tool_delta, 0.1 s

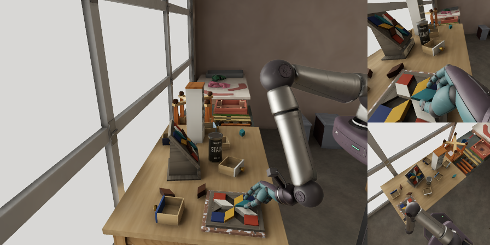R 202 589 752, -70 70 14, 18 -2 98, 19, tips 16 23 124, 15 71 125, 6 44 63, -11 43 56, -22 42 51. Base. Camera 628, -1 35 94, 100 4 0

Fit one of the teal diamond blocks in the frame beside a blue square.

R504500496500500500519t499485500i500512500m500500506r500499504l500499503 B500500500
